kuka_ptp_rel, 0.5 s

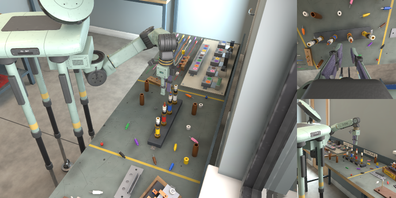R joints -20 115 64 96 60 111 125, 582 -251 1086, 0 0 -100, -53 -85 0, 24. Torso joints 603. Base. Camera 444 -1230 1854, 5 76 -64, 100 -6 0

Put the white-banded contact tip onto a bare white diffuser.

PTP_REL {A1 -22.78, A2 0.43, A3 -0.22, A4 14.27, A5 -4.02, A6 -7.76, A7 -33.45}
